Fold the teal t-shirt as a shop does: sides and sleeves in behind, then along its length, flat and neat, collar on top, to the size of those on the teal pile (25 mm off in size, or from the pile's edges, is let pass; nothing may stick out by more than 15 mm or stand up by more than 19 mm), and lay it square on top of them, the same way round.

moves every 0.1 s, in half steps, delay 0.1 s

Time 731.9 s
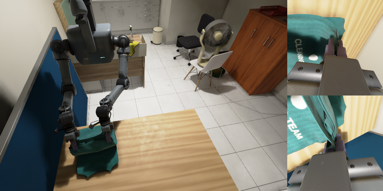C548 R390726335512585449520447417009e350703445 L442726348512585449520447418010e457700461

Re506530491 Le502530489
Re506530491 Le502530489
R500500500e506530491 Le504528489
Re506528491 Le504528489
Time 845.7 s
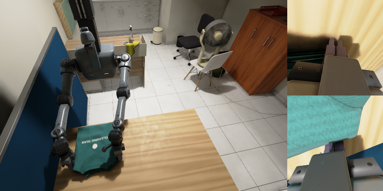C548 R379758315508594467522466409007e351704420 L458761331508594467522466409007e459705439

R511500502
R509500502
R506500501
R504500501 L498502500
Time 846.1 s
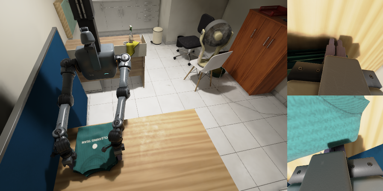C548 R381758315508594467522466409007e352704420 L458761331508594467522466409007e459705439

R506500501
hold
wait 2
R504500501500498500497
R502500502
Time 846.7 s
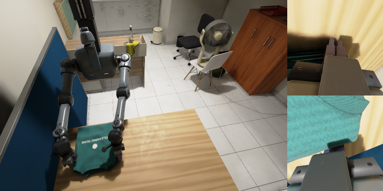C548 R381758315507594467522466408007e352704420 L458761331508594467522466409007e459705439

R500500502 L500502500
R496500501500500498509 L504502501
R490502500 L507500503
R483502497 L511500504
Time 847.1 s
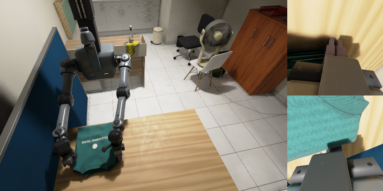C548 R381758315508594466522466409000e352704420 L458761331508594467522466409007e459705439

R481500496 L513498502
R483498495 L511498502
R485498497 L507496503
R487496498 L507492505
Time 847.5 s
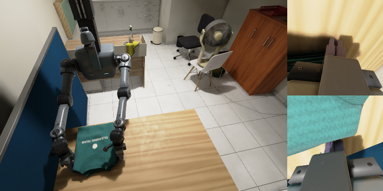C548 R378758315508594467522466409006e350705420 L460760331508594467522466409007e460707440

R492492500 L505480503498500498500
R496482499498500500500 L505470503496500499500
R496470501496500499500 L503460504e509512506
R496462503 L503458504498500500500e509504502
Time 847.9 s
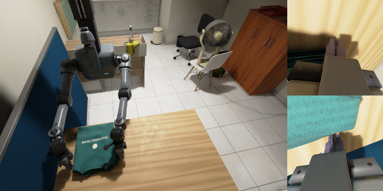C548 R376756314508594466522465409006e348705420 L461756332509593465522464409007e462711441

R498460502498500498500 L500458502498500498500e506500501
R500458502496500499500 L498462502498500498500
R501464506 L496464503
R504466507498500500500 L495468505498500500500
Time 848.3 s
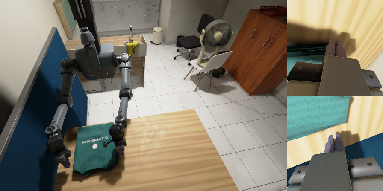C548 R375747315509593463521462410006e348709420 L462747333509593463522462410007e463712441

R507464507 L495466505496500499500
R509468506498500498500 L495470505
R509472506 L494476501498500500500
R506480507498500500500 L494484501498500500500
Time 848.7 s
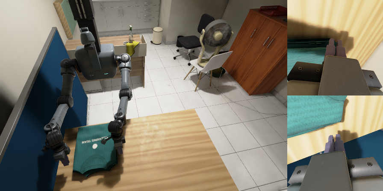C548 R376739316509592462521460411006e349709421 L461740334510592462522460411007e463713442

R505486505 L496488501
R503494504 L496494503
hold
hold
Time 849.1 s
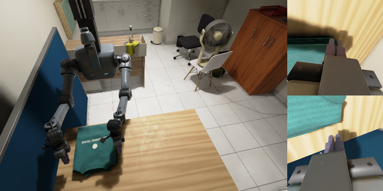C548 R378736318509592461521460411006e349710421 L460737334510591461522459411007e462713442

hold
R504500499 L497500496
R510500500498500498500 L493502495
R516500501 L489502494
R521504502 L484502493498500498500
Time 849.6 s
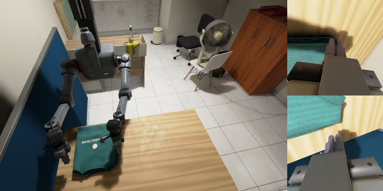C548 R379736317509591460521459411006e350710421 L459737334510592461522460411007e462712441

R527506501 L479504488
R531508502498500500500 L475510487498500500500
R533510499 L472510485496500501500
R531514500498500498500 L472512485
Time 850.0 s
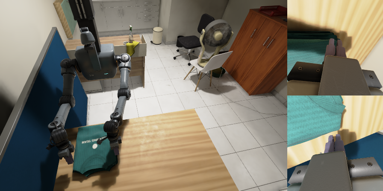C548 R384737318509591459521458412006e352710422 L454738331510591459521458412007e460710441

R526514499498500498500 L477514486498500498500
R524516497498500498500 L479516486
R522518496 L481520488
R519524494 L483520487
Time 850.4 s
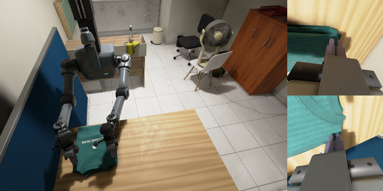C548 R390740317510590458521457412006e354710422 L449742328511590458521457412007e457707439

R515524495 L489522488
R509526496 L492522491
R505524497 L495518495
R502520500 L498516498
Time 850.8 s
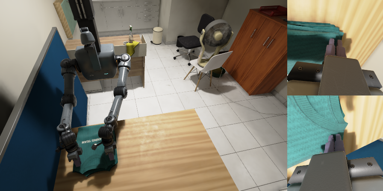C548 R394746316510590458521456412006e355708422 L446746326511590458521457412007e454702438

R500514500 L500512500
R498512500 L500510500
R500508500 L500506500
R500504498 L500504500
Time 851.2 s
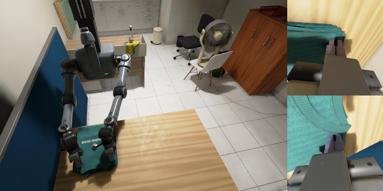C548 R394749316510590458521456412006e355709422 L446749326511590458521457412007e453702438

R500502498 L502504498
R501502496 L501502496
L503502493
R501500494 L503502493
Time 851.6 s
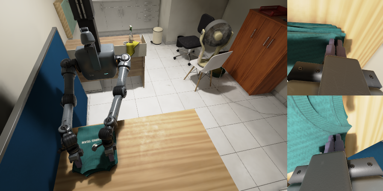C548 R394750316510590458521456412006e356708422 L446750325510590458521457412007e453700438

R503502493 L503500493498500500500
R503500495
R502502498 L502502498500500500497
L502502498e485462499
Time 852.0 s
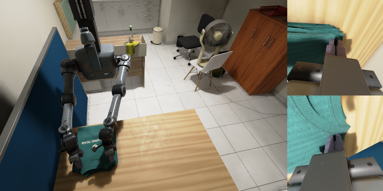C548 R394750314510590458521457412006e356705421 L446750324510590457521456413007e452695437

R502500498 Le488476500
hold
L500500500500500498508
hold
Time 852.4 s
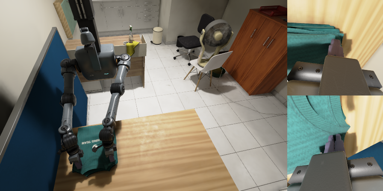C548 R395750314510590458521457412006e357705421 L447750324510590458521457413000e450690437

hold
hold
R500502500
hold
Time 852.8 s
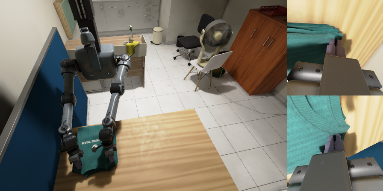C548 R395750314510590458521456412006e357705421 L447750324511590458521456413006e450690437

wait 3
L500502500e503510504
L500500500498500500500e508518498
R500500500498500500500e501502504 L502500498e507522505
L504502497498500500500
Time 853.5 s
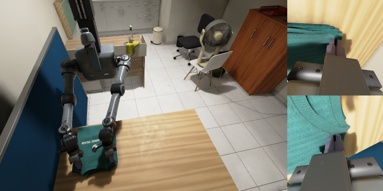C548 R395750314510590458521457412006e356705421 L447750323511590457521456413006e450692437

L504504497496500499500
L505500495
L505502495496500499500
L505500495494500499500
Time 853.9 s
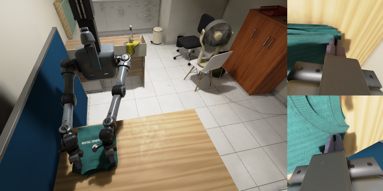C548 R395750314510590457521456413006e357706421 L447750323511589455521454414006e451697437

R500500500498500498500 L504502497494500499500
L504500497494500499500
R500500500 L505498495495500497500
R500494498498500500500 L505496495495500497500
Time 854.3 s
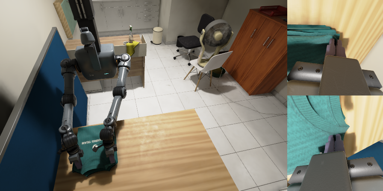C548 R395750314511589456520455413005e356707421 L448750322511587451521450416006e453703439

R500484498 L505490495494500499500
R498478500498500500500 L505486497494500499500
R498474502498500498500 L504480499
R496474503498500498500 L504478501
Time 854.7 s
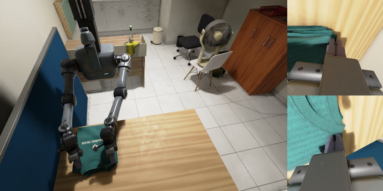C548 R394746314510589455521454414006e356707421 L449748321512584448520446418006e454706439

R495472505 L505476503
R494472509 L503474505
R494470511498500500500 L504472507
R492470512 L504472511
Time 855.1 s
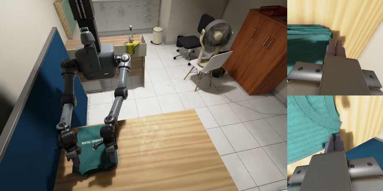C548 R393740315511588454520453414006e355710422 L450742322513584447520446418006e455708440

R492474512 L504474511
R494480511 L504478509e513506502
R497484507 L503484505
R499490504 L503490504
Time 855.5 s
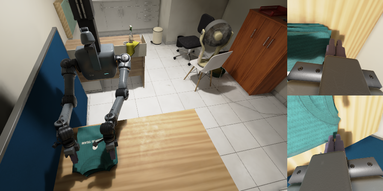C548 R392734318511588453520452415006e354712423 L450737324513584447520446418006e457710441

hold
R498500500
L500500500
hold
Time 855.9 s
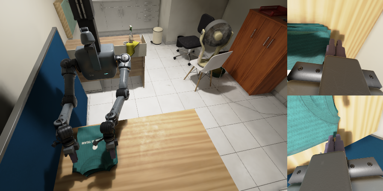C548 R391733318511588453520452415006e354712423 L451736325513584447520446418006e457710441

R500498500500500500504 L500498500500500500504
R498494502498500498500 L498494502
R499488504498500498514 L499488506498500498514
R496482509498502500500 L501480514498502498500
R497472515496504499527 L500470520498504500524
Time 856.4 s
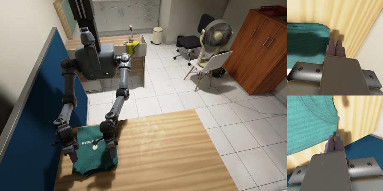C548 R391732319511587452520451415006e354713423 L451734325513584447519445419009e458711441

R494466520494504499500 L499462525496504501500
R492464522494504499513 L500462531496504499513
R491468524494504499500 L499464533496504499500
R491470526493504497512 L499466533498504498512
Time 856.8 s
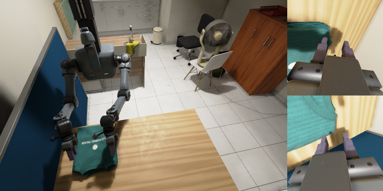C548 R390725323510585448517447417046e355717425 L451726331511582444517443420046e459717443

R491474526493502497500 L499470535498502498500
R491474528494502499512 L497472537496502499512
R490478533494502499500 L498476539496502499500
R489480535494502499512 L498476541496502499511
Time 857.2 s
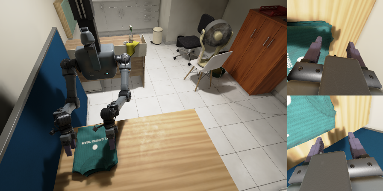C548 R388718329510582443515443419070e355723428 L450719339511580441514440421071e460723446

R487482535494500499500 L497478544496500499500
R485482536494500499508 L495482546496500499509
R487486535494502499500 L497484544
R490490533494502499504 L497488537498502500503
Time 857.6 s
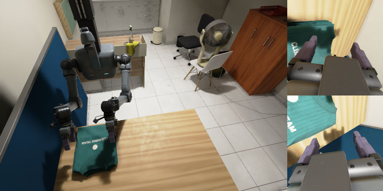C548 R385714337511579439514438423090e357729432 L450714348511578438513437423091e462729450

R492494522 L499492525
R495496513 L499496516498500498500
R497498505
L500500502
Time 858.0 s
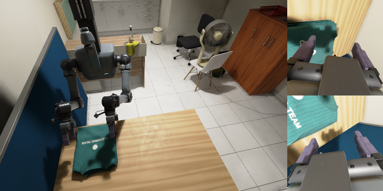C548 R383712343510577437513436424094e357733435 L449712355511577437512436424094e462732453

R500500500
hold
hold
B494502500
B485506500
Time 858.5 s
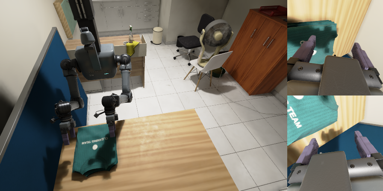C548 R383712343510577437513436424094e358733436 L450712355511576437512436425094e462733453

B474510500
R502506510500500500500 B464513500
B455516500
B448518500
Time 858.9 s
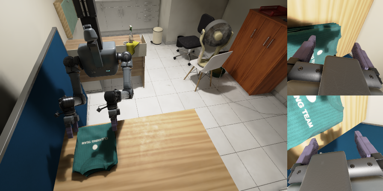C548 R386712356510577437513436424094e360733447 L452712368511577437512436424094e464733464

B443520500
B441522500
B440522500
B441521501
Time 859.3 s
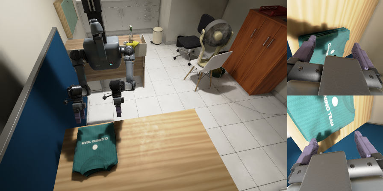C548 R390712383510577437513436424094e364733472 L457712396511577437512436424094e469733489

B445520501
B450518500
B456516500
B464513500
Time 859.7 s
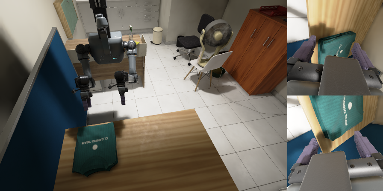C548 R395712409510577437513436424094e369733499 L462712421511577437512436424094e474733516

R499498496 L499498496 B474510500
B484506500
hold
hold
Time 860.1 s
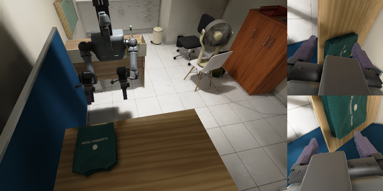C548 R398713420510577437513436424094e371733512 L464712432511577437513436424094e476733529

hold
hold
hold
hold
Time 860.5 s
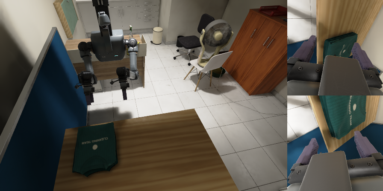C548 R397712418510577437513436424094e371733511 L464712431511576437513436425094e476733529

hold
hold
hold
hold
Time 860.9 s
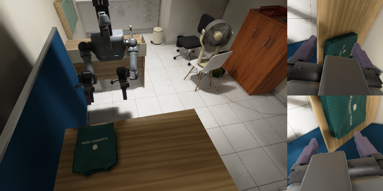C548 R397712419510577437513436424094e371733512 L464712431511576437513436425094e476733529

B501500500
B509498500
B523496500
B537494500
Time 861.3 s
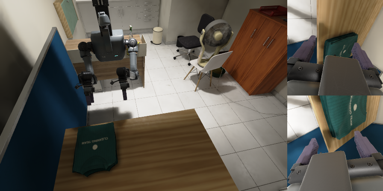C548 R397713417510577437513436424094e371733510 L464713430511577437513436424094e476733527

B548493500
B554492500
B556491500
B552491500
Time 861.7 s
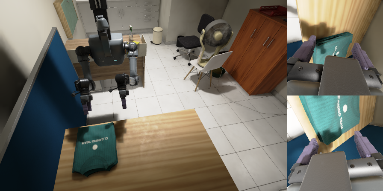C548 R398712394510577437513436424094e372733490 L464712406511576436513435425094e477733508

B544492500
B533495500
B519497500
hold
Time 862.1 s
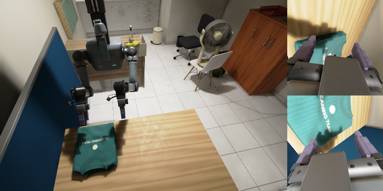C548 R397712375510577437513436425094e372733470 L464712387511576436513435425094e477733487

hold
hold
hold
hold
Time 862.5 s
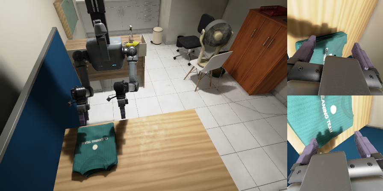C548 R397713376510577437513436424094e372733469 L464712389511577437513436424094e476733486

hold
hold
hold
hold
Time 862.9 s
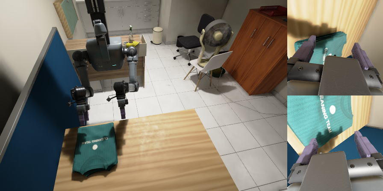C548 R397712376510577437513436424094e372733469 L464712388511577437513436424094e476733486

hold
R496504499502500500500
R491510498504500501495
R485516495509498502500
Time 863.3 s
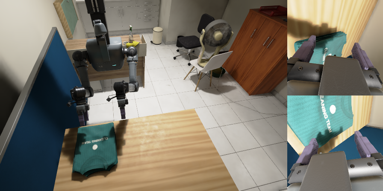C548 R397713375510577438513437424094e372733468 L464712388511577437513436425094e476733486

R478518492513498503500
R471524490517498503500
R467532490519498504500
R465538489522498506495
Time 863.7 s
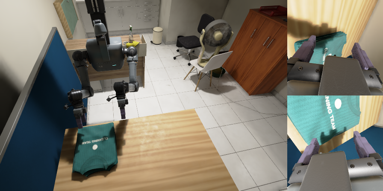C548 R391718374510584447515446417089e373731467 L464712388511576437513436425094e476733486

R463540487524498505500
R465540489526498505495
R469536490526498505500
R474536493526498505495
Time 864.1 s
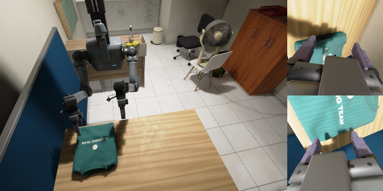C548 R384727371507593464519463409079e371727464 L464712388511576437513436425094e476733486

R478534494524498505500
R482534493521498504495
R484534493517500505500
R489532494515500505495
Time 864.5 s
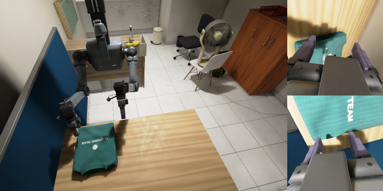C548 R379735370505598481521480404069e368721459 L464712388511576437513436425094e477733486

R491530496515500503500
R491528496515500503495
R493528497513500503500
R496528499509500502495
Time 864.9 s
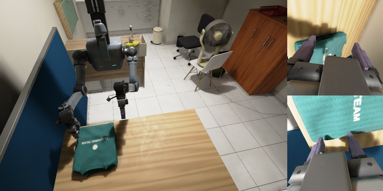C548 R377741369502600493522492403059e365716456 L464712388511576437513436425094e477733486

R498530500504500501500
R498528500502500500495
R498524500502500500500
R498518498500500500495
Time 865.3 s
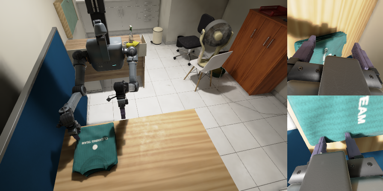C548 R376748369501600496522496403049e363715456 L464712388511577437513436425094e476733486

R498512498
R496508499500500500495
R496506499
R498504500500500500495
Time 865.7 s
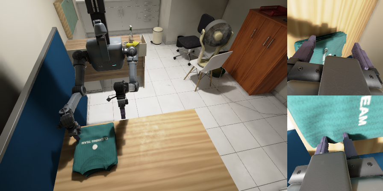C548 R376750369501600496522496403039e362716456 L464712388511577437513436425094e476733486

R498504500
R498502500500500500496
hold
R500500500500500502497
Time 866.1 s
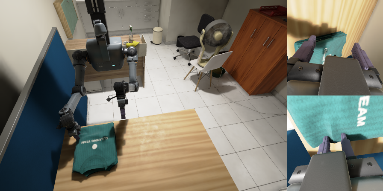C548 R375750368501600496522496403030e362716456 L464712388511577437513436425094e476733486

hold
R500494500
R498486500
R498478500
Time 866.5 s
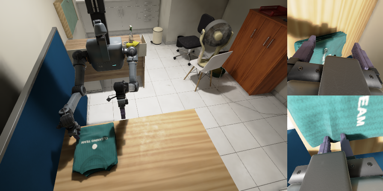C548 R375750368500600496522496403028e362715456 L464712388511577437513436425094e476733486

R500470500
R500466502498500498503
R501468506496500499500
R502472510496500499500
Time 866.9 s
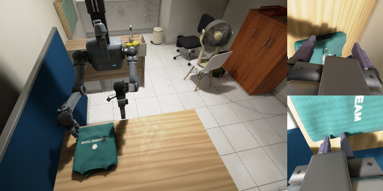C548 R375743369501600495522495403027e363714455 L464712388511576437513436425094e476733486

R502472512496500499500
R500476510496500499500
R502484508e504516507
R501494506e501512506
